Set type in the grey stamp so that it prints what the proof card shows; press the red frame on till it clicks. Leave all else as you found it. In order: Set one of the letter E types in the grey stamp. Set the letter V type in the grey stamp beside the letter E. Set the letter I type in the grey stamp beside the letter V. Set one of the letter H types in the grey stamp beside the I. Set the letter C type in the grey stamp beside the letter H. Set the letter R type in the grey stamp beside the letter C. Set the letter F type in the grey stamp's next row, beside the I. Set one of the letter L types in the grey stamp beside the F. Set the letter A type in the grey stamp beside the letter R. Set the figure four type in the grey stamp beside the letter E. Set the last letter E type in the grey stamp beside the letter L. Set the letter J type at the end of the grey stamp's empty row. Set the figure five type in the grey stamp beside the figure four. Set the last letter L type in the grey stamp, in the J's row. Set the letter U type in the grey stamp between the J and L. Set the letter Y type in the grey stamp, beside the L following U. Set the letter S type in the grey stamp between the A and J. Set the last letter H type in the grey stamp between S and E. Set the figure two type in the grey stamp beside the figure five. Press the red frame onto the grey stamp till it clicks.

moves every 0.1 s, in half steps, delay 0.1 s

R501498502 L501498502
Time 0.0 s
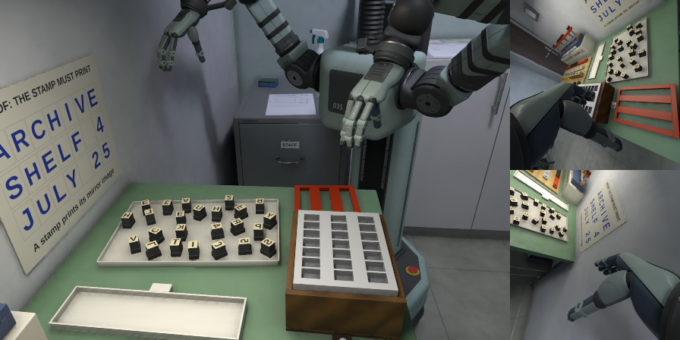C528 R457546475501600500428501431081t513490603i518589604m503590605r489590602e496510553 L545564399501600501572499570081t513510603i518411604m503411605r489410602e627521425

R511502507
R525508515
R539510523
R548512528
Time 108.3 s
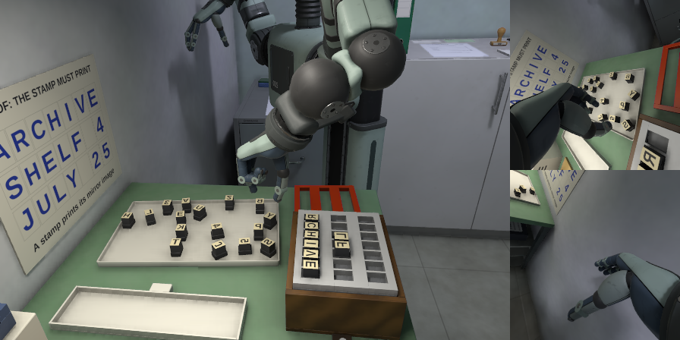C528 R467543516501600500407500464081t513490603i518589604m503590605r489590602e485492589 L501577374500600498579499438021t513484604i513438605m506464562r492466555e534494408

L416502572500550500500e459508511
L416512572500550500500e454514506
L418524572500550500500
L419542570502548500500
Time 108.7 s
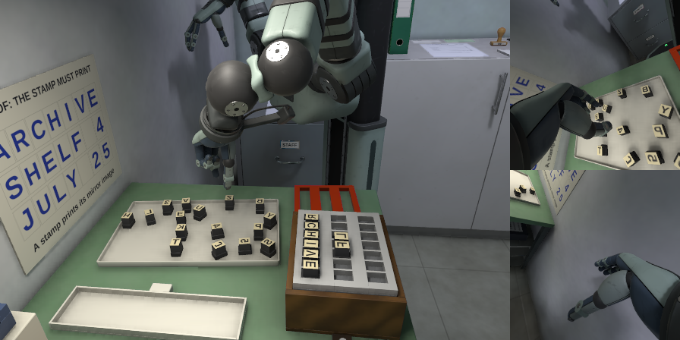C528 R468543516501600500407500464081t513490603i518589604m503590605r489590602e485492589 L480579391500600499546499411021t513484604i513438605m506464562r492466555e524496410

L422554565502544500500
L437556554500536500500
L453552543500528500500
L472538527500518502500
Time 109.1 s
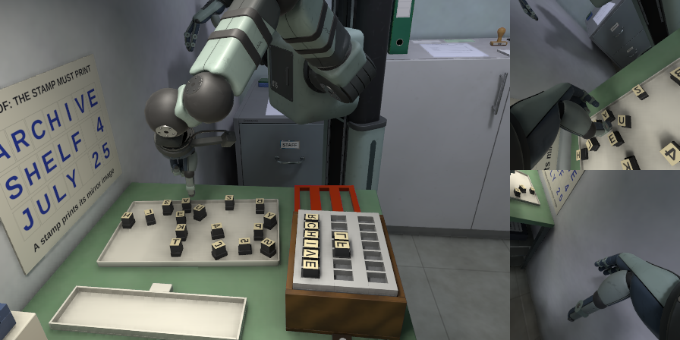C528 R467544516501600500407501464081t513490603i518589604m503590605r489590602e485492589 L465590403501600500518499402021t513484604i513438605m506464562r492466555e508505412

L488522514500510502500
L497508505
hold
hold
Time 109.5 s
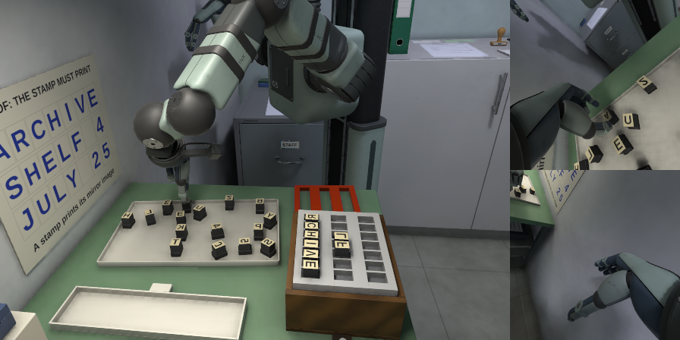C528 R467544516501600500407500464081t513490603i518589604m503590605r489590602e485492589 L462594406500600500511500401021t513484604i513438605m506464562r492466555e503510412

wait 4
L500508502t500497500i500502500
L500518502t500493500i500506500
L500524502t500490500i500509500
L500522500t500490500i500510500
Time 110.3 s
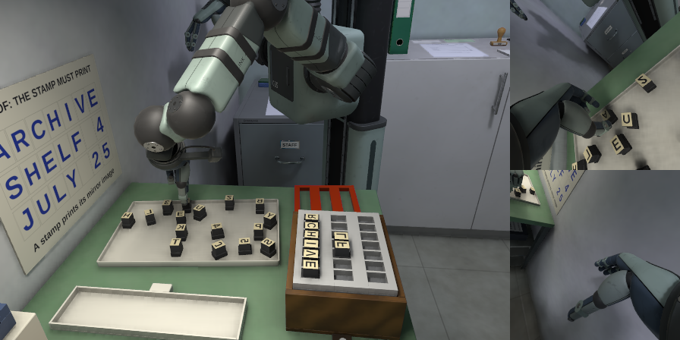C528 R467544516501600500407500464081t513490603i518589604m503590605r489590602e485492589 L462596406500600500511500401018t513482604i513439605m506464562r492466555e502511412

L502514502t500498500i500502500
Lt500495498i501506498m500500499r500500499
Lt501491497i502509497m500500497r500500497
Li501509497
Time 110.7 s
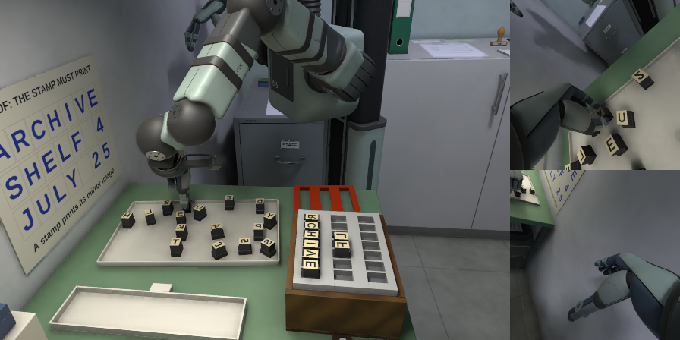C528 R467544516501600500407500464081t513490603i518589604m503590605r489590602e485492589 L462599406500600500511500401008t513475604i513446605m506464562r492466555e501512412

Lt501491497m500500497r500500498
L502498500m500500497r500500498
L502488500r500500498
L502474500t501491498m500500497r500500498
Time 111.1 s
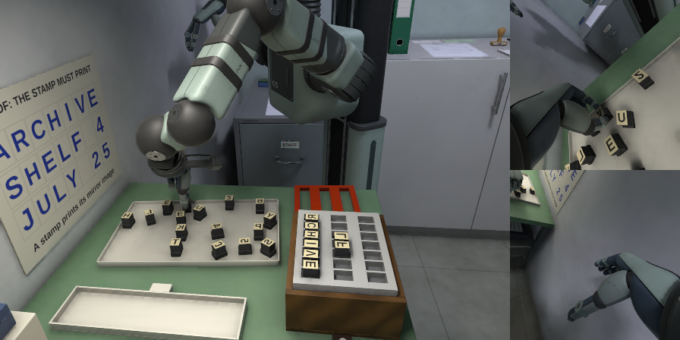C528 R467544516501600500407500464081t513490603i518589604m503590605r489590602e485492589 L462600406500600500511500401006t513474604i513447605m506464558r492466552e501512412

L504450499500494500500
L508428497500484500500m500500497r500500498
L512416490500468500500
L519416482500454500500
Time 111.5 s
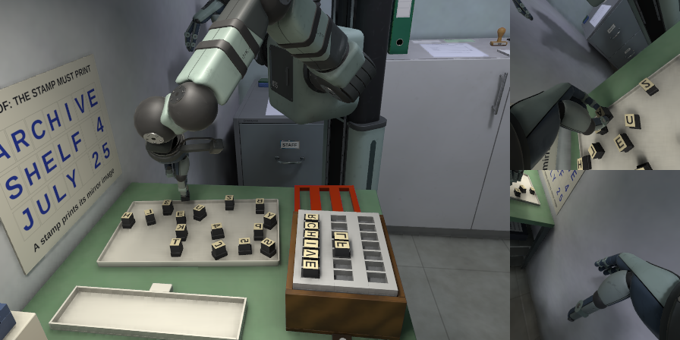C528 R467544516501600500407501464081t513490603i518589604m503590605r489590602e485492589 L462590405500600500517500401006t513474604i513447605m506464555r492466549e506507412

L524434477500440500500m500499499r500499499
L526456475500430500500
L528478473500428500500
L528490473500428502500
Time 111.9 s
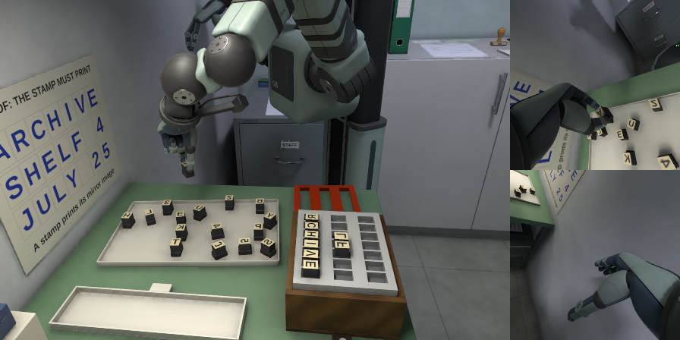C528 R468543516501600500407500464081t513490603i518589604m503590605r489590602e485492589 L467576400500600500556500417006t513474604i513447605m506463553r492465548e518494416

L528498473500428502500r500499499
L528498473500426500500
L528498475500426500500
L528498477498428500500e499480553
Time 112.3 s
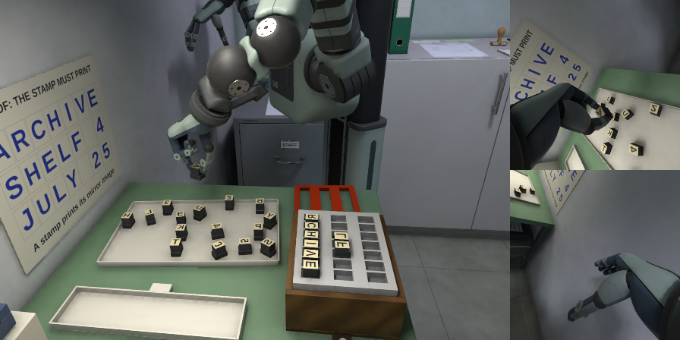C528 R467544516501600500407501464081t513490603i518589604m503590605r489590602e485492589 L472575395500600500587500452006t513474604i513447605m506463553r492464547e525487424

L530500476498428500500e467490565
L528498477500428500500e458496569
L526498477500428500500e469498563
L528500477500428500500e478498559
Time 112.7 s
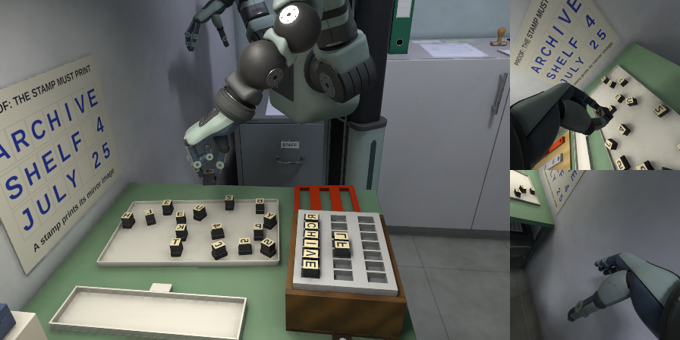C528 R467544516501600500407500464081t513490603i518589604m503590605r489590602e485492589 L478575389500600500599500511006t513474604i513447605m506463553r492464547e522484437

L533498478500428502500e476502559
L533498478500428502500
L533500480500426500500e474512558
L531500480500426500500
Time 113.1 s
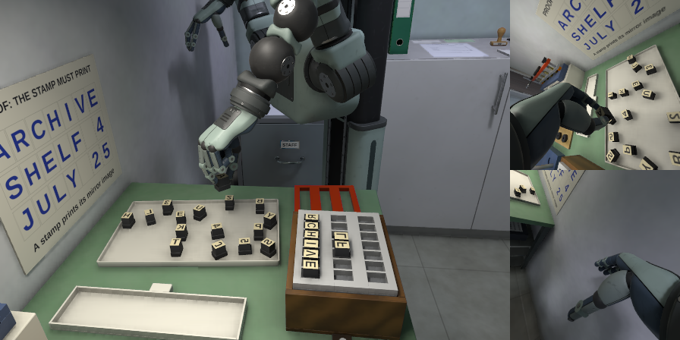C528 R468543516501600500407500464081t513490603i518589604m503590605r489590602e485492589 L485575384500600500580500560006t513474604i513447605m506463553r492464547e517485449

L533498480500426500500e478514547
L533500482502428500500e493506530
L537500481500428502500e505500515
L537500481500426502500e505498503
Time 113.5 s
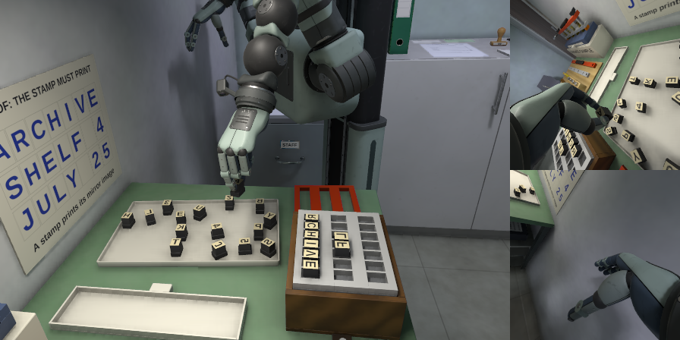C528 R467544516501600500407501464081t513490603i518589604m503590605r489590602e485492589 L492575379501600500537500593006t513474604i513447605m506463553r492464547e513487459

L538500483500426500500e492504499
L538498485500426500500e490504490
L538500487500426500500e485508484
L540500487500426500500
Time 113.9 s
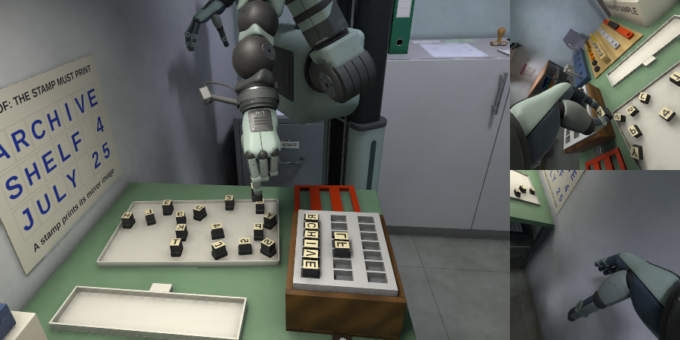C528 R467544516501600500407500464081t513490603i518589604m503590605r489590602e485492589 L499575376500600500483500599006t513474604i513447605m506463553r492464547e513487459

L542500486500428500500
L543500488500428500500
L543500490500426500500
L543498490500428500500
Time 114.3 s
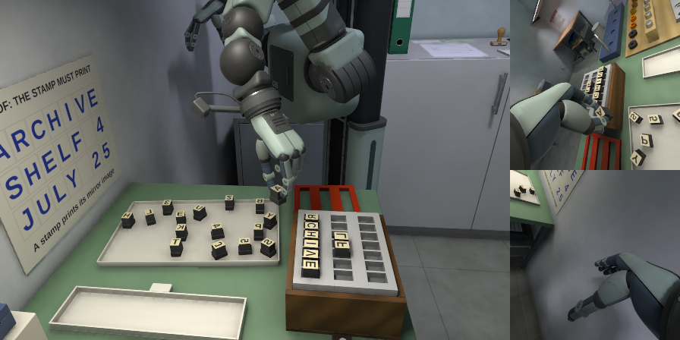C528 R467544516501600500407500464081t513490603i518589604m503590605r489590602e485492589 L508575373500600500434500576006t513474604i513447605m506463553r492464547e509489453

L541498491500430500500
L539500491500434500500
L533502492500446500500
L526506495500462500500e494510469
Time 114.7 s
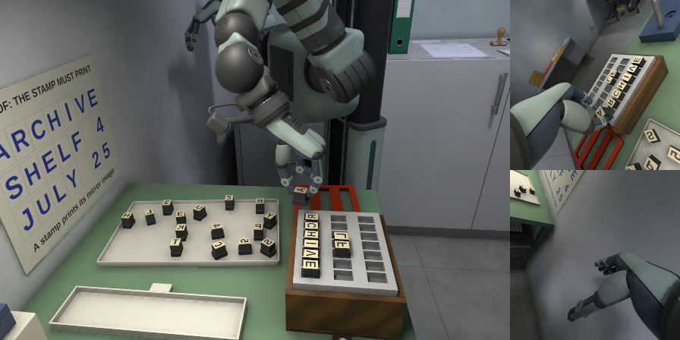C528 R467544516501600500407500464081t513490603i518589604m503590605r489590602e485492589 L515575371500600500407500538006t513474604i513447605m506463553r492464547e507491443

L514514499500478500500e492510479
L506520501e493508483
L502520502500498502500e496506487
L502516502e497504492
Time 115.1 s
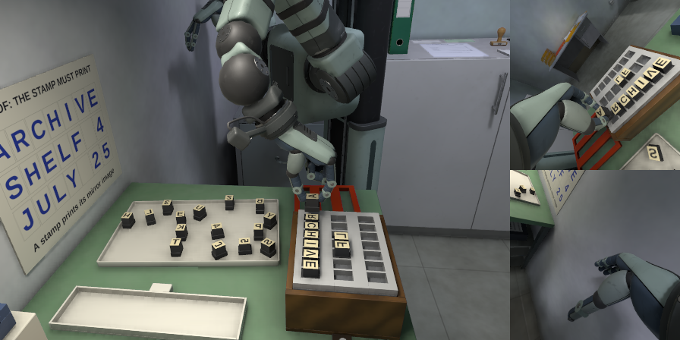C528 R467543516501600500407500464081t513490603i518589604m503590605r489590602e485492589 L520578370501600500401501513006t513474604i513447605m506463553r492464547e506493438

L502508500500500500500e499504494
Le500502498
hold
hold
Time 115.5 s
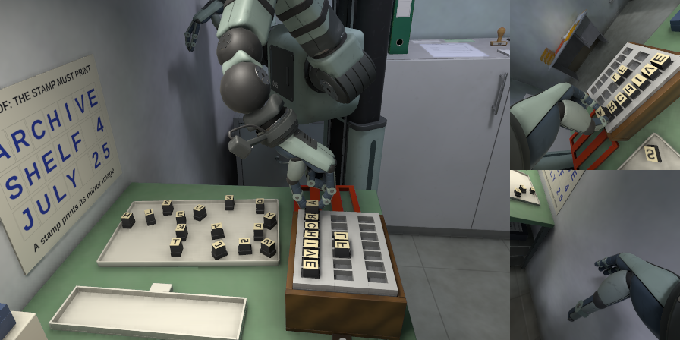C528 R467544516501600500407501464081t513490603i518589604m503590605r489590602e485492589 L520580370500600500401500513006t513474604i513447605m506463553r492464547e506493436

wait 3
L503500504501504496500
L503502504503508493500
L502502502503506495500
L502502502
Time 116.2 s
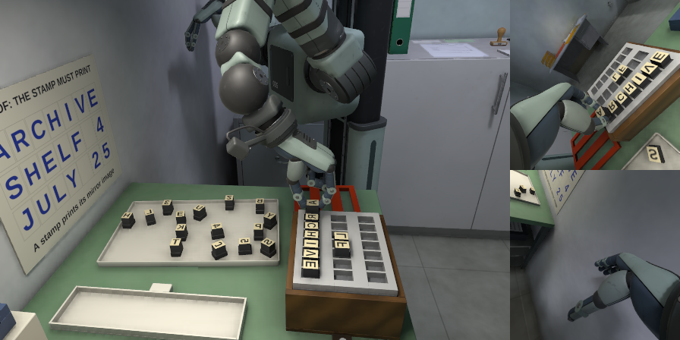C528 R467544516501600500407500464081t513490603i518589604m503590605r489590602e485492589 L520580371502600501401502515006t513474604i513447605m506463553r492464547e504494437

L502506502
L502508502
L502508500
L502508500
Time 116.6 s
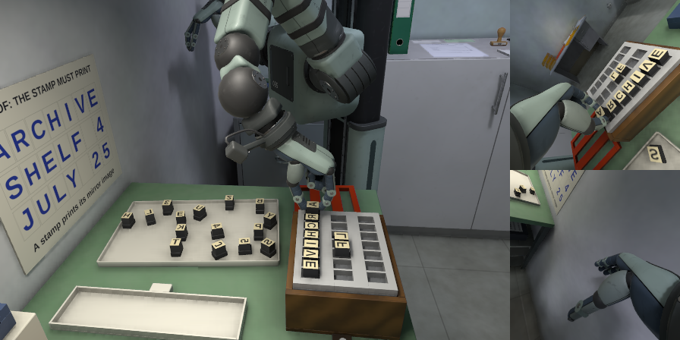C528 R467544516501600500407500464081t513490603i518589604m503590605r489590602e485492589 L520581371503600502401503517006t513474604i513447605m506463553r492464547e504495437

L502508500
L502508502
L502508502
hold
hold
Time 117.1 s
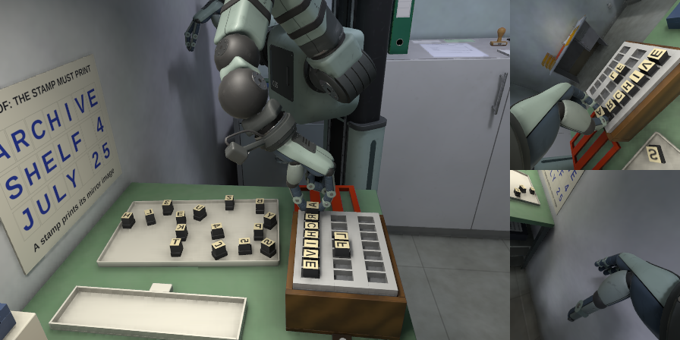C528 R467544516501600500407500464081t513490603i518589604m503590605r489590602e485492589 L520582371503600501401503517006t513474604i513447604m506463553r492464547e504495436

L502502502
L502498502500500500500
L502494502
L502490502
L502490502
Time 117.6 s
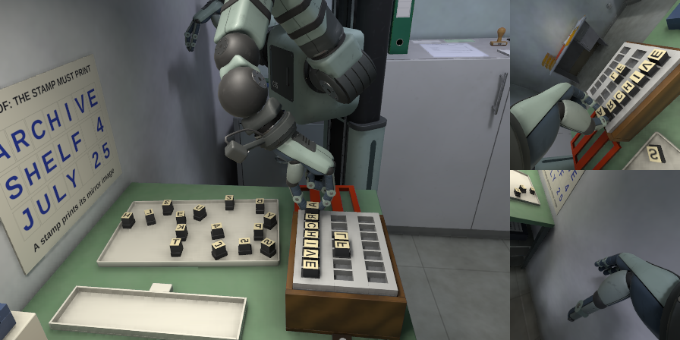C528 R467544516501600500407501464081t513490603i518589604m503590605r489590602e485492589 L520581371503600501402503517006t513474604i513447605m506463553r492464547e504495437

Lt500490497i502509498
hold
hold
hold
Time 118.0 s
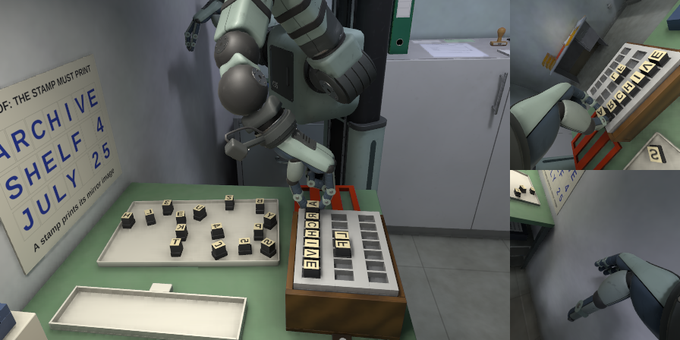C528 R467543516501600500407500464081t513490603i518589604m503590605r489590602e485492589 L520580371503600501401503517006t513474604i514447605m506463553r492464547e504494437

Li501510497
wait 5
L502492502
L502490502498500500500
L501492504494498499500
L501494504489498498500
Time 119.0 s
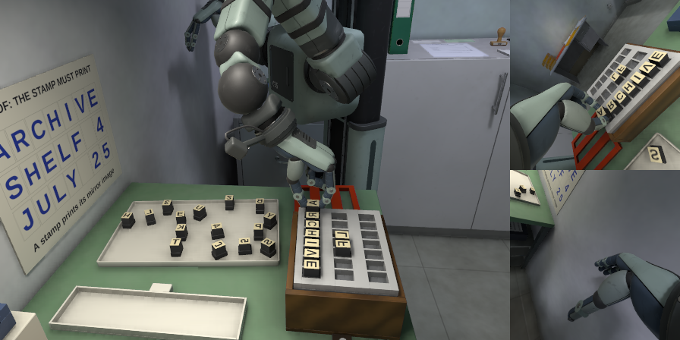C528 R467544516501600500407501464081t513490603i518589604m503590605r489590602e485492589 L520580370503600501401503517006t513474604i514447605m506463553r492464547e504494438

L501496504487498496500
L501500504489496496500
L502500502493498497500
L502500500
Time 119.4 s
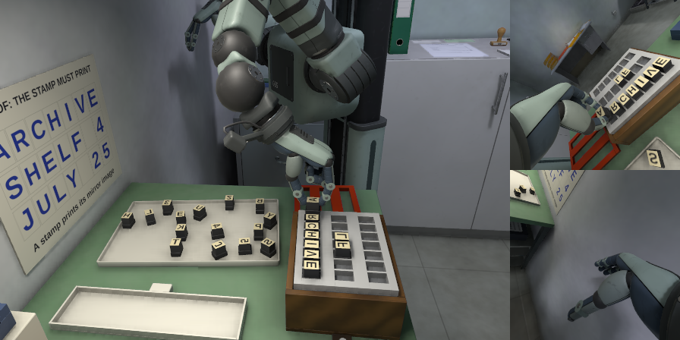C528 R467544516501600500407500464081t513490603i518589604m503590605r489590602e485492589 L520579371506600493401507514006t512474604i514447605m506463553r492464547e503495440

hold
Lt502490497
hold
hold
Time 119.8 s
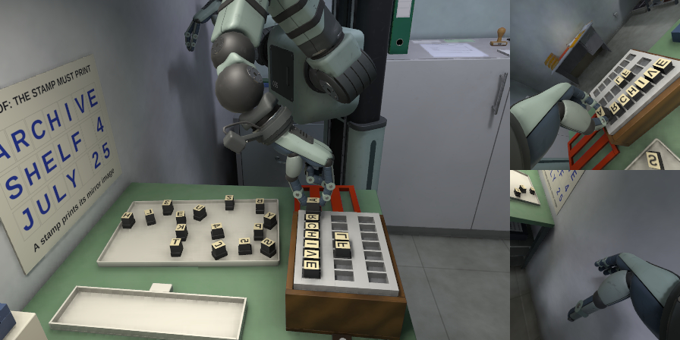C528 R467544516501600500407500464081t513490603i518589604m503590605r489590602e485492589 L520579371506599492401508514006t513474604i514447605m506463553r492464547e503495441

hold
hold
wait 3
L502500500507496503500
L502502498514492508500
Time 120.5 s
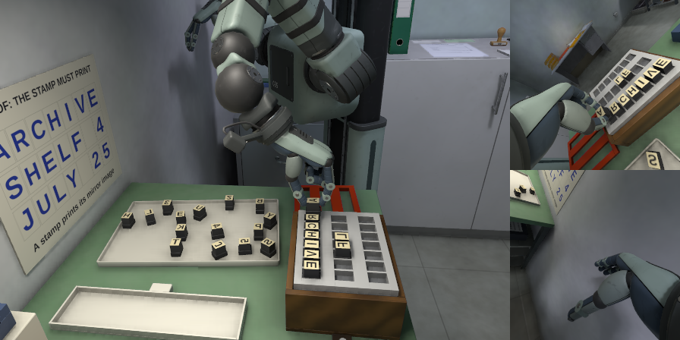C528 R467544516501600500407500464081t513490603i518589604m503590605r489590602e485492589 L520579371506600492401507514006t513474604i514447605m506463553r492464547e503495441

L502506498511494506500
L502508498
L502508502
L500506502
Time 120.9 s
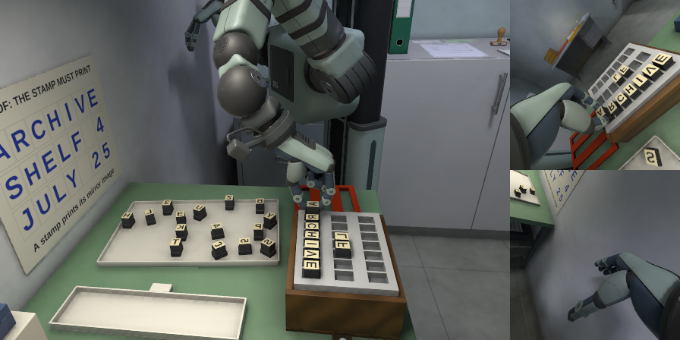C528 R468543516501600500407500464081t513490603i518589604m503590605r489590602e485492589 L520581370503600499401503511006t513474604i514447605m506463553r492464547e504494436

L502508502
L502508502
hold
hold
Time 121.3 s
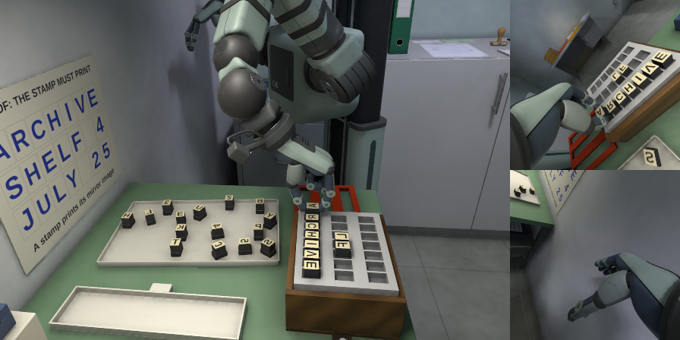C528 R467544516501600500407500464081t513490603i518589604m503590605r489590602e485492589 L520582370503600498401503511006t513473604i514447605m506463553r492464547e504495436

hold
L502502502
L502498502500500500500
L502494502
L502490502
L502490502
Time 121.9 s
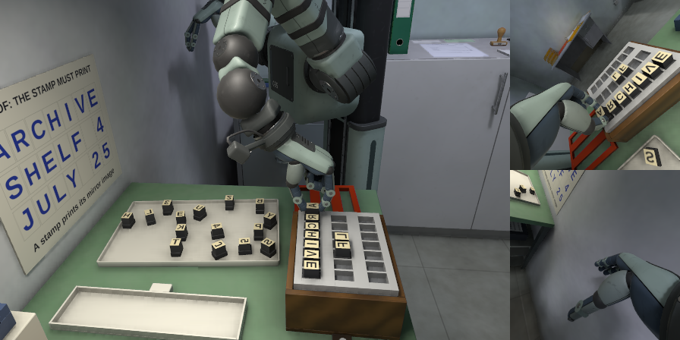C528 R467544516501600500407501464081t513490603i518589604m503590605r489590602e485492589 L520581370503600498401503511006t513473604i514447605m506463553r492464547e504495436

L502490502
hold
hold
hold
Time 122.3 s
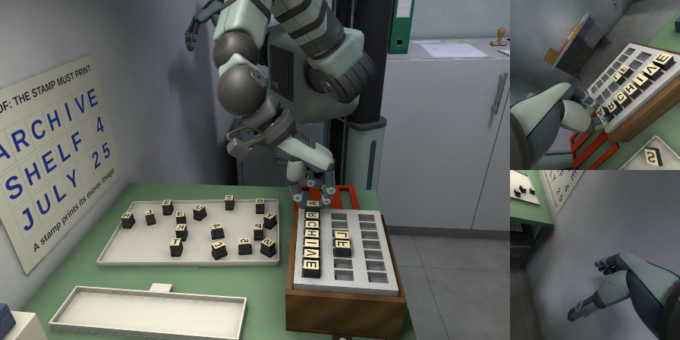C528 R467544516501600500407501464081t513490603i518589604m503590605r489590602e485492589 L520580370503600499401503511006t513473604i514447605m506463553r492464547e504494437

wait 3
L502494502
L502490502
L500490502502502498500
L500494500505504495500
L502496500507504493500
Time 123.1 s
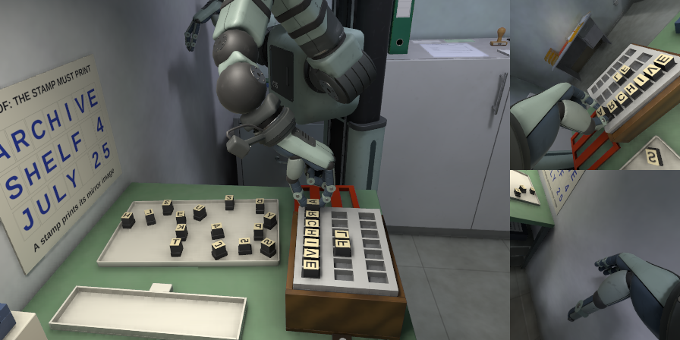C528 R467544516501600500407500464081t513490603i518589604m503590605r489590602e485492589 L520579370504600499401504512006t513473604i514447605m506463553r492464547e504494437

L502498500505504493500
hold
hold
hold
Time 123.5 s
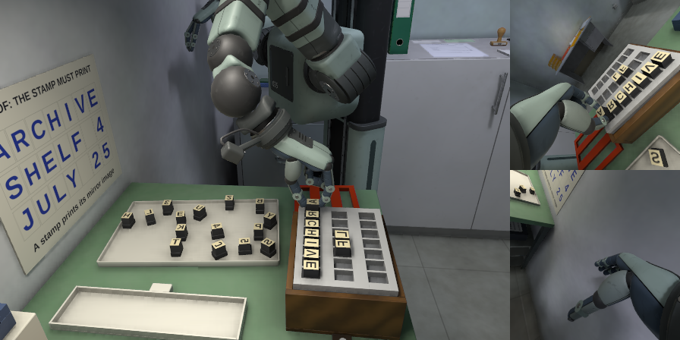C528 R467544516501600500407501464081t513490603i518589604m503590605r489590602e485492589 L520579370508600502401508514006t513474604i514447605m506463553r492464547e502496437

hold
hold
hold
L502492502
L502490502502500500500
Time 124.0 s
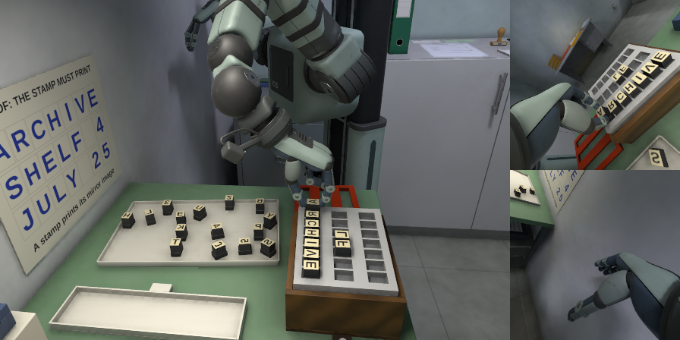C528 R467544516501600500407500464081t513490603i518589604m503590605r489590602e485492589 L520579370508600502401508514006t513474604i514447605m506463553r492464547e502496437

L502492502504500497500
L502496500506502497500
L502496498507502495500
L502496500507500495500
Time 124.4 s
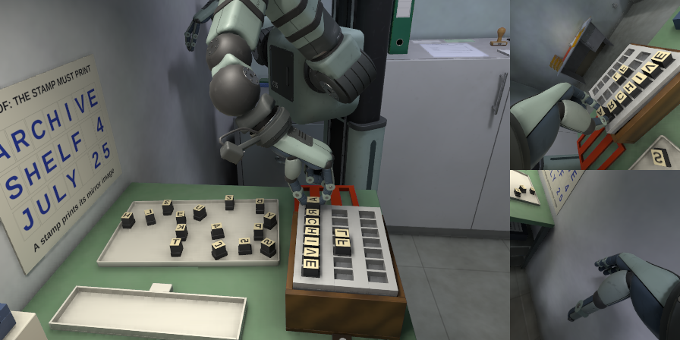C528 R467544516501600500407500464081t513490603i518589604m503590605r489590602e485492589 L520578370509599504401508515006t513474604i514447605m506463553r492464547e501497437

hold
hold
hold
hold
